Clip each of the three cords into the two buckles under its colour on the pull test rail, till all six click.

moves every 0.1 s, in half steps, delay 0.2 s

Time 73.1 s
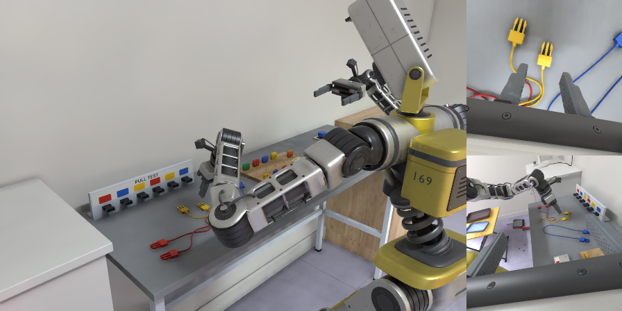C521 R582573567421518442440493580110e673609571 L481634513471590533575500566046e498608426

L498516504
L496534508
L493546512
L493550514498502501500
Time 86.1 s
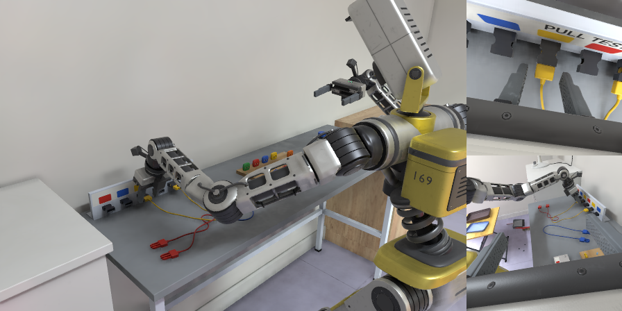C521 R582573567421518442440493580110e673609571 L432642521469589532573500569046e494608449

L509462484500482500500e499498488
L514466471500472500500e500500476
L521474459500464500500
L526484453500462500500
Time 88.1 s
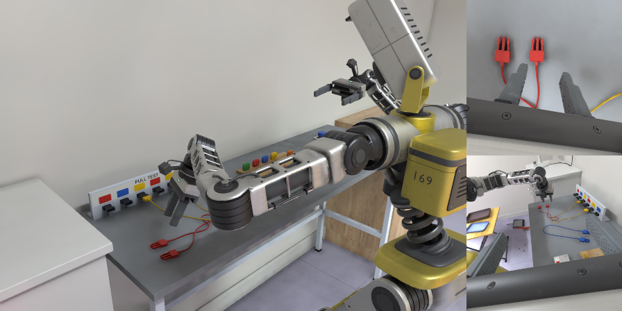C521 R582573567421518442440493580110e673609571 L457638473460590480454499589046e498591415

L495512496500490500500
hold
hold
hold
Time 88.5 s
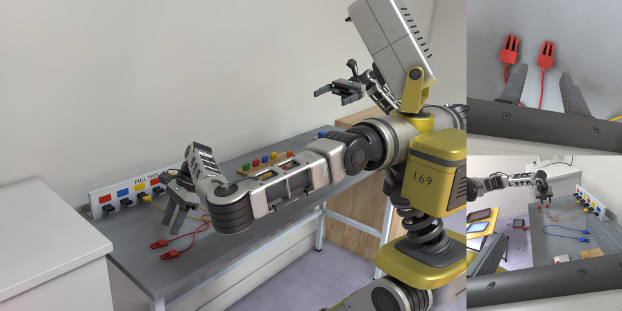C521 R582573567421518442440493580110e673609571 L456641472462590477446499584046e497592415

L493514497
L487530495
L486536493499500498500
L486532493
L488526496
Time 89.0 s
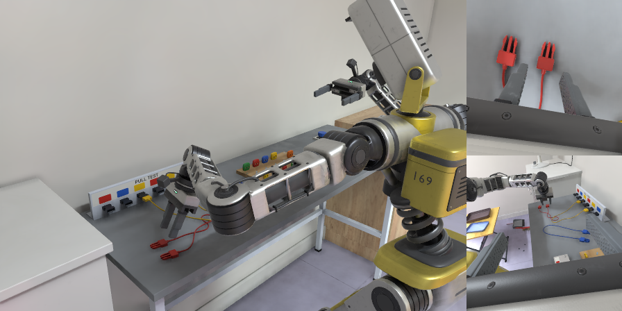C521 R582573567421518442440493580110e673609571 L454646471463590476447500585046e498594415

L491518497500502500500
L496510498
hold
hold
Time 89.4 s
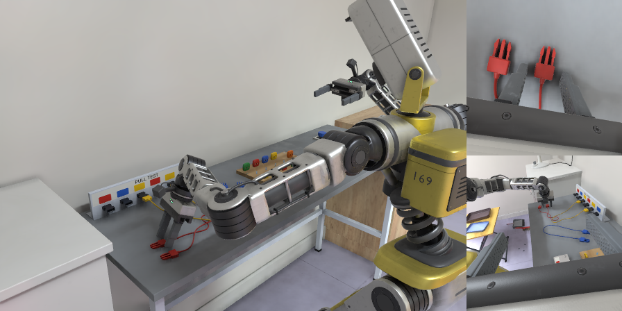C521 R582573567421518442440493580110e673609571 L452650470463590477447500585046e498596415

L500500500500500500466
hold
hold
hold
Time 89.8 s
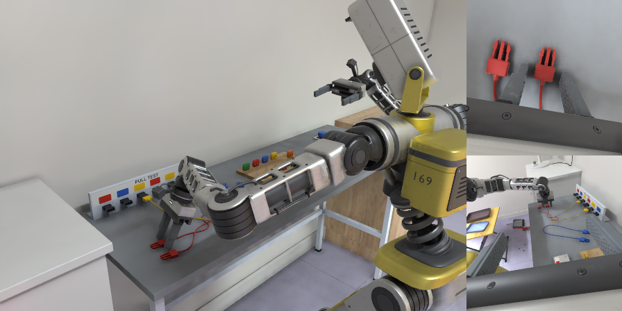C521 R582573567421518442440493580110e673609571 L452650470463590477447500585025e498596415

L500496500
L498478501500506500500
L499460506500514500500
L500454517500524500500
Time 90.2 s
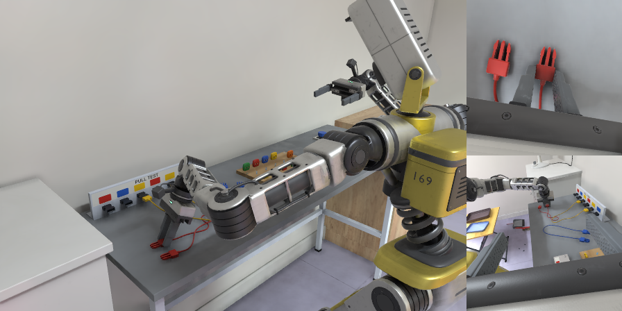C521 R582573567421518442440493580110e673609571 L452648470462590477449500586025e498594415

L500458532500534500500
L499468542500538500500
L501478550500538500500
L499486556500538500500
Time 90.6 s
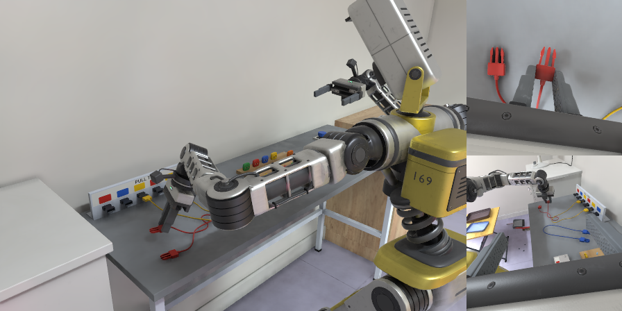C521 R582573567421518442440493580110e673609571 L452640476458590486470500595025e497588415

L499492559500538500500
L500498560502538499500
L502500559502538499500
L503500558501538502500
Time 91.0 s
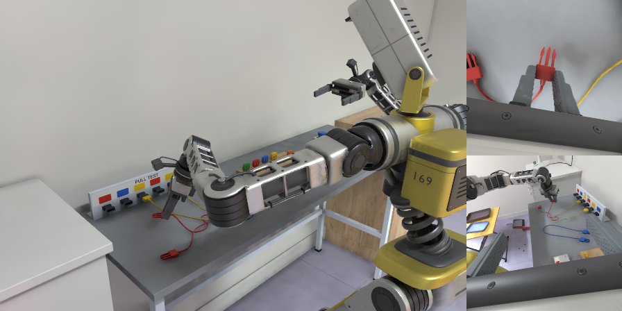C521 R582573567421518442440493580110e673609571 L452637488456590499498500600025e495593420

L503500558501538502500
L502500559500538500500
L501500558500538500500
L501500558500538500500
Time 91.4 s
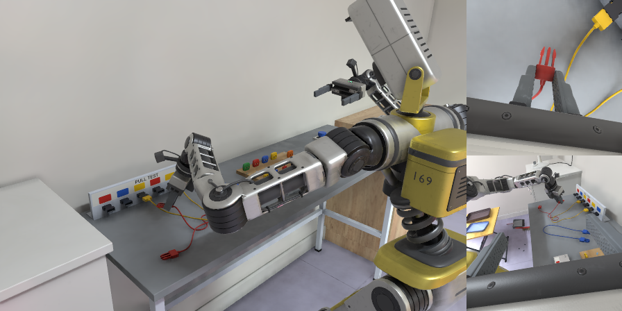C521 R582573567421518442440493580110e673609571 L452637501458590512527500596025e495599426

L501502558500538500500
L499506556500538500500
L497510556503538501500
L492514549503536501500
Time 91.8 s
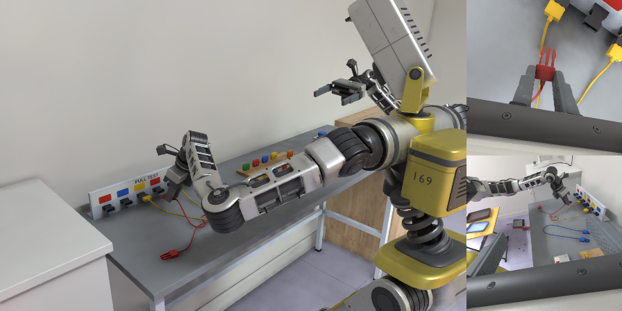C521 R582573567421518442440493580110e673609571 L452638514463590523554501584025e494604434

L488516542500532500500
L485518535500520500500
L484520526500510500500
L489514512
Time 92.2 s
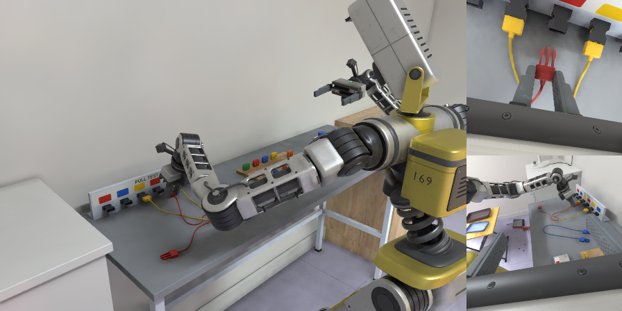C521 R582573567421518442440493580110e673609571 L450642523469590531571500570025e494606441

L497504502501502502500
hold
L500500500500500500500
hold
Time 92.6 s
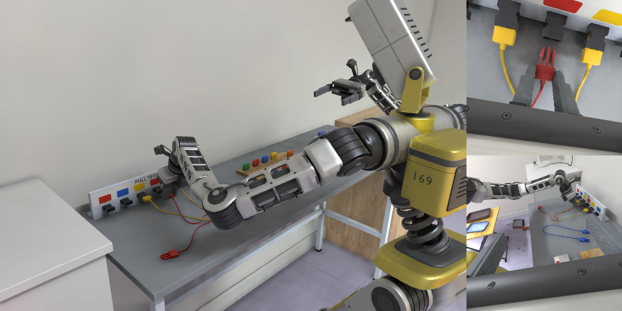C521 R582573567421518442440493580110e673609571 L448643525469590532573500569025e494607443

hold
L496500505
L492500510
L489500512
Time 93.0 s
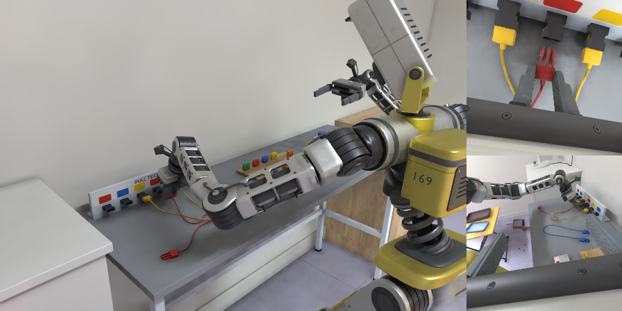C521 R582573567421518442440493580110e673609571 L448643525470590532573500569025e494607443

L486500515
L485500517
L484500518
L482500517
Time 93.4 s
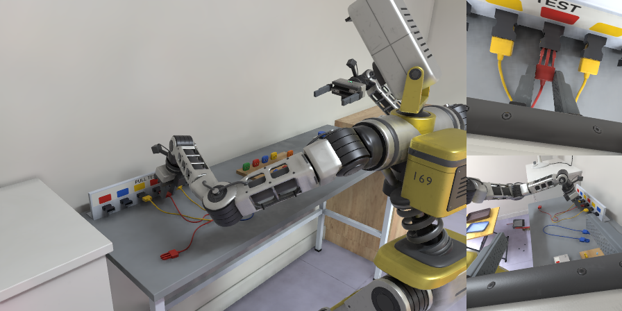C521 R582573567421518442440493580110e673609571 L445644529470590532573500569025e494608448

L482500520
L480500521502500503500
L479500522506500505500
L482500517
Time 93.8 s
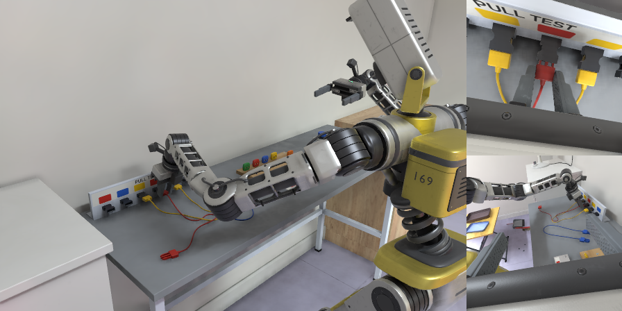C521 R583572567421518442440493580110e673609571 L442644532470590531573500569025e494607453

hold
hold
L495500506502498503500
L502500496501498502500
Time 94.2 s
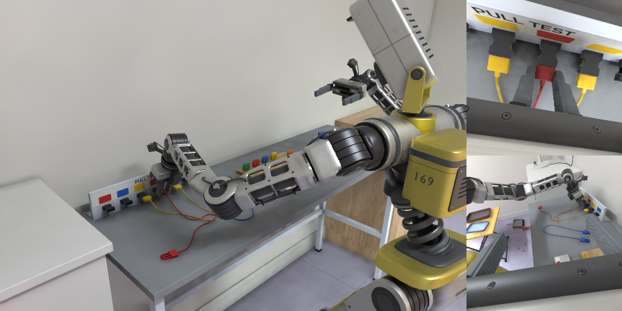C521 R583572567421518442440493580110e673609571 L442644532470590532573500568025e494607453

L505500497
hold
hold
L502500499499500498521
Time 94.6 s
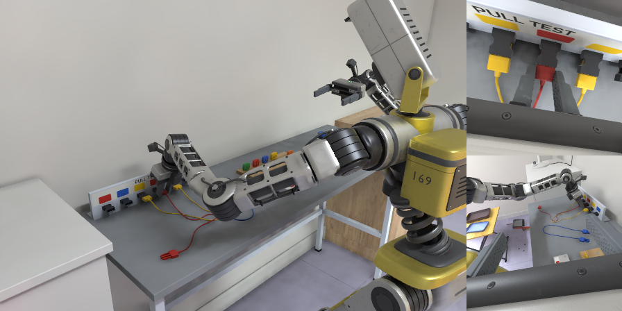C521 R582573567421518442440494580110e673609571 L442644532469590532573500569025e494607452

L500498500
L500494500500500500500
L500492500
L502478496500498500500
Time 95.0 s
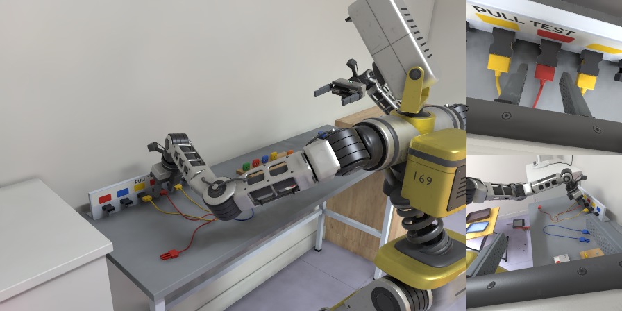C521 R582573567421518442440493580110e673609571 L442643532470590532573500569046e494607452

L504464492500494500500
L510460476500484500500
L515462458500474500500
L520472440500466500500
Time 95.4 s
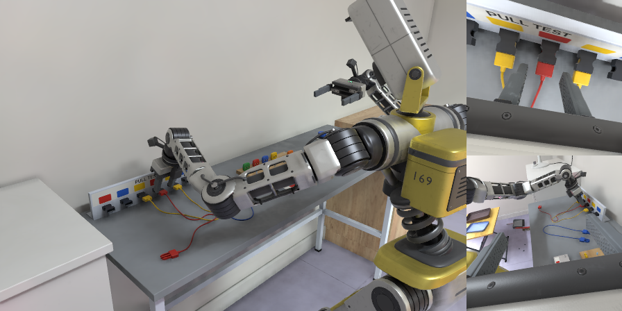C521 R582573567421518442440493580110e673609571 L444637529468590530568500573046e493605450

L525484430500462500500e502496443
L526494424500462500500
L526500424500462500500
L526502424499462498500
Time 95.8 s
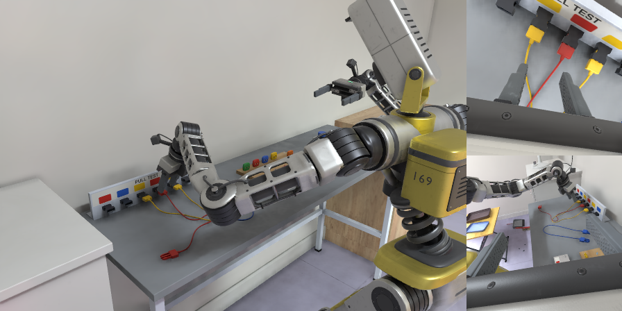C521 R582573567421518442440493580110e673609571 L449632515461590521546500589046e493603438

L526502421499462498500
L526502421500462500500
L526502424500464500500
L523502438499470498500e506440455
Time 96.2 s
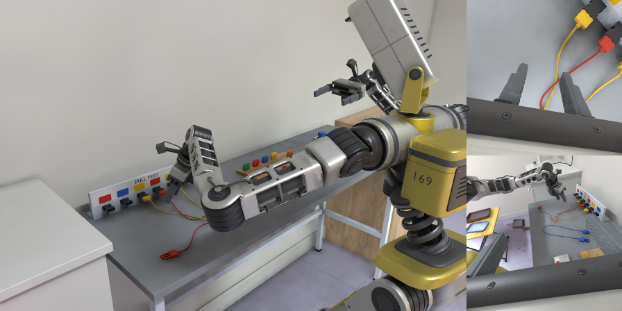C521 R582573567421518442440493580110e673609571 L454633498456589509519500598046e495596424

L518502452499476498500e506452467
L516502460500480500500e510484476
L518502456500478500500e517524476
L523502438499470498500e528560474
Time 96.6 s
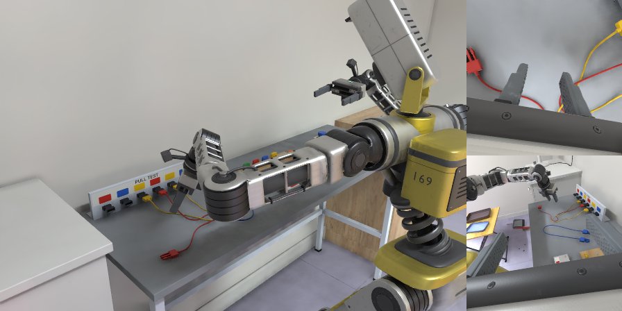C521 R582573567421518442440494580110e673609571 L459633486455589500500500600046e496586415

L524504425499464498500e537574470
L525508420500462500500e541556467
L522514422498462501500e536528464
L514522432498464501500e528506466
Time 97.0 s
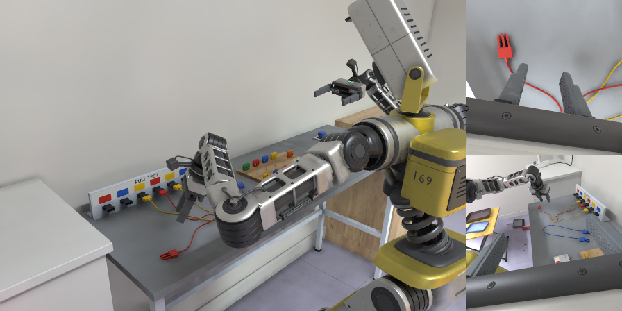C521 R582573567421518442440493580110e673609571 L464634471457590490475499597046e504600409

L506530448500468500500e521498474
L496530469500476500500
L491526487500486500500
L495514496499494498500
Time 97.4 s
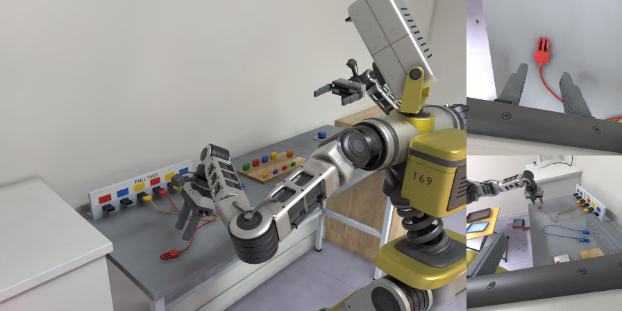C521 R582572567421518442440493580110e673609571 L466639460460590480453499588046e509601403

hold
hold
hold
L493514497498500501500
L487528495
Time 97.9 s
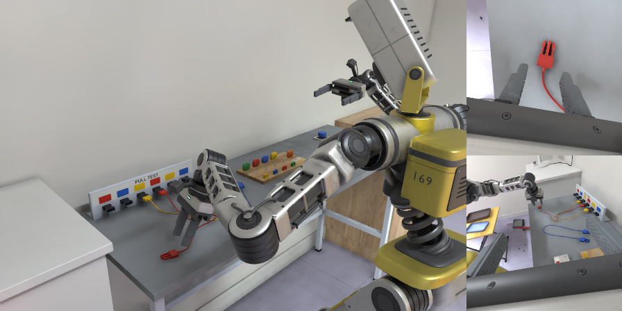C521 R582573567421518442440493580110e673609571 L465641459462590478451500587046e508601403

L483534492
L484532494501500502500
L488526496
L491516497
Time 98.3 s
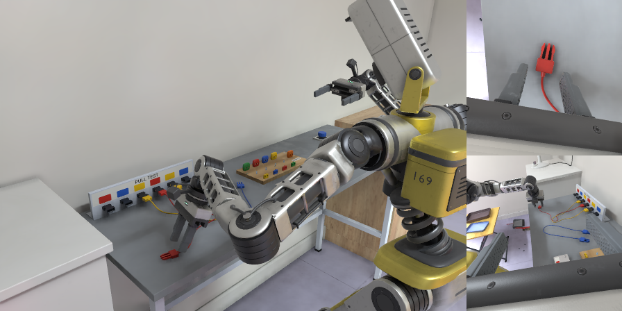C521 R582573567421518442440493580110e673609571 L462647458461589478451500587046e509601403

L496508498
hold
hold
L500500500
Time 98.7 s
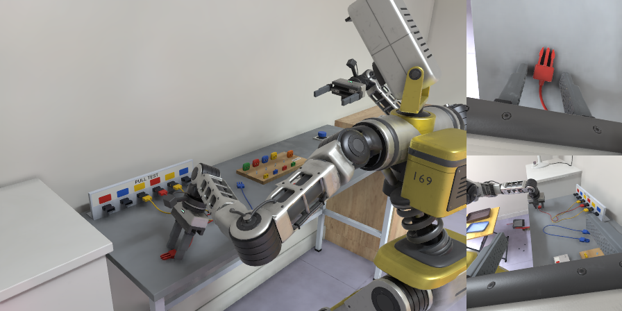C521 R582573567421518442440493580110e673609571 L461650458461589478451500587046e509602403

L500500500500500500466
hold
hold
hold
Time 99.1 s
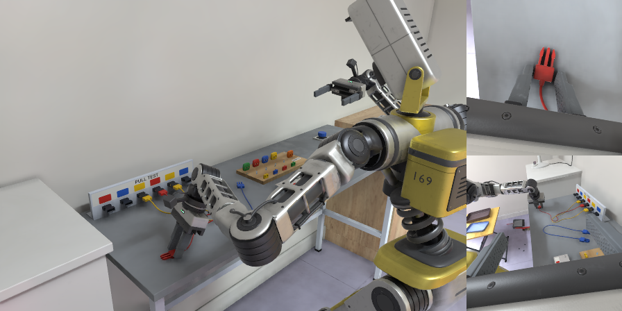C521 R582573567421518442440493580110e673609571 L461650458461589478451500587025e509602403

L500496500
L498478501500506500500
L495460503500514500500
L486454512500524500500
L475458520500532500500
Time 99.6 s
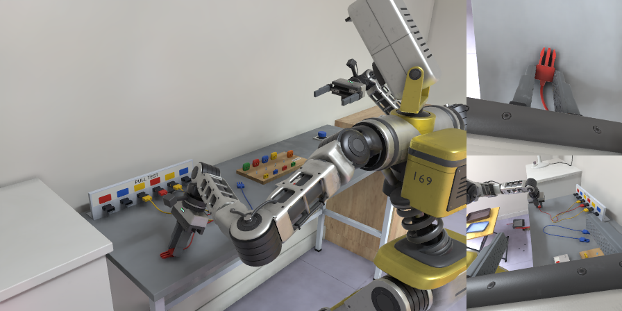C521 R582573567421518442440493580110e673609571 L460647458460589479454500589025e510602402

L463468528500536500500
L455478533500536500500
L452486535500536500500
L452494535500538500500
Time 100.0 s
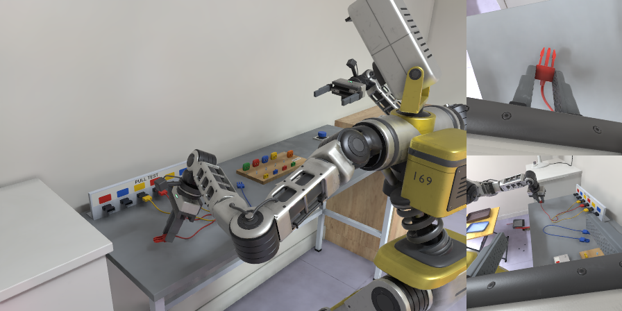C521 R582573567421518442440493580110e673609571 L454639463456589490476500597025e507598404

L453498537501538502500e480470514
L453500537501536502500
L453498537500536500500
L453498537500538500500
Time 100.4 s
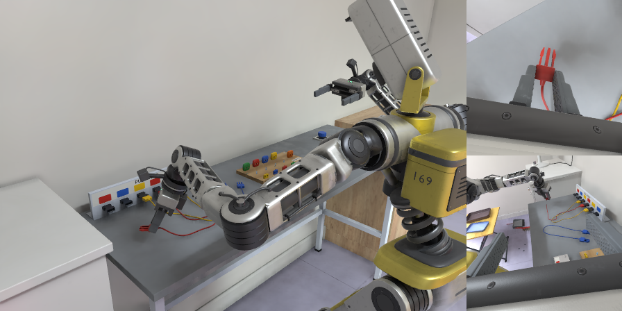C521 R582573567421518442440493580110e673609571 L443637471455589502504500600025e502592407

L454500536500538500500
L454500536500538500500
L454500536500538500500
L454502536500536500500
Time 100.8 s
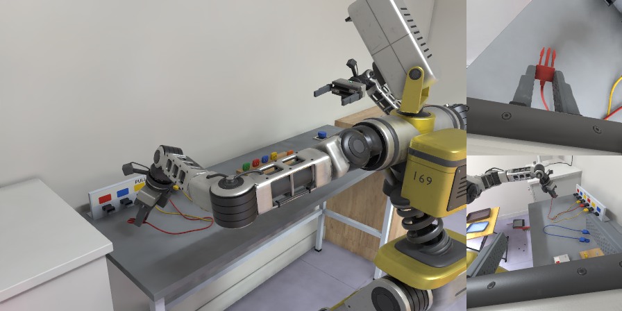C521 R582573567421518442440493580110e673609571 L433638479458590514532500595025e497582413

L456506535500536500500
L459508535501536502500
L463512535501536502500
L467516533500532500500
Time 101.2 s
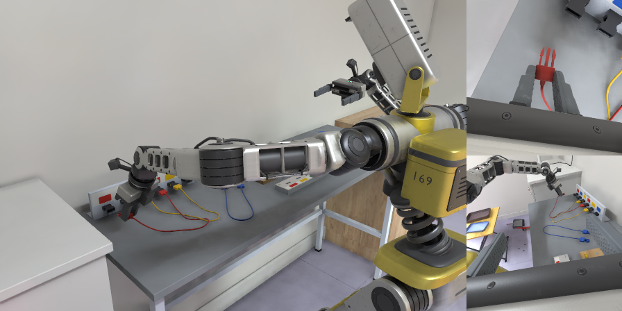C521 R582573567421518442440493580110e673609571 L423638486464590525557500582025e492568426

L473520528500520500500
L480520524500510500500e491504550
L490512514e496500529
L496504505500502500500e500500510
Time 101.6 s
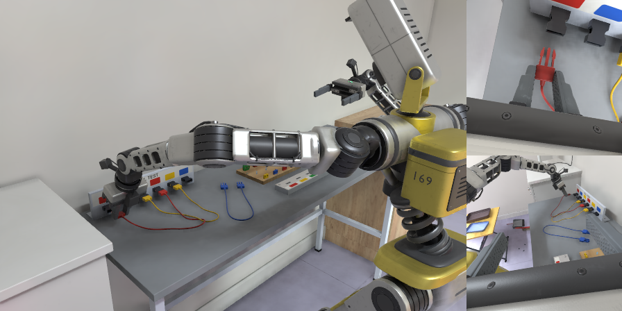C521 R582573567421518442440493580110e673609571 L416642493469590531571500570025e489567438

L500500500
hold
hold
hold
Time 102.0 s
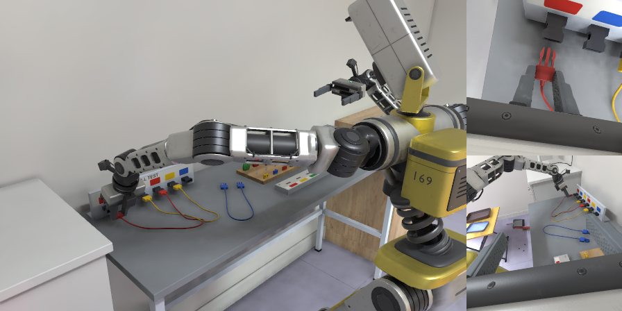C521 R582573567421518442440493580110e673609571 L416643494469590532573500569025e488567440

R500502500
R500506500e500506500 L500498500e501502497
R500512500e500514500 Le501506494
R500518500e498520501 Le503512493
R500524500e500526500 L500498500e503516491
R500530500e500530500 Le503518491
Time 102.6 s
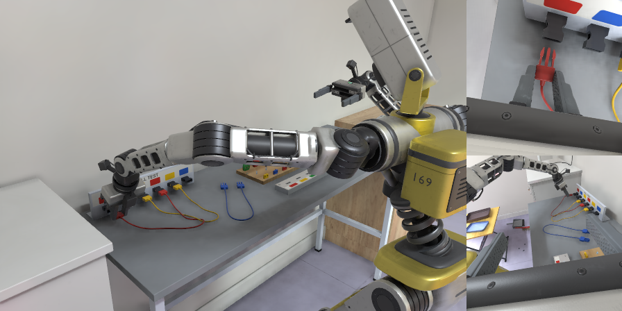C521 R582575567421518442440493580110e673612571 L416643494469590532573501569025e489569439

R500534500e500534500 Le503520491
R500538500e500536500 Le504522492
R500540500e500538500 Le504524492
R500540500e502540499 Le504526492
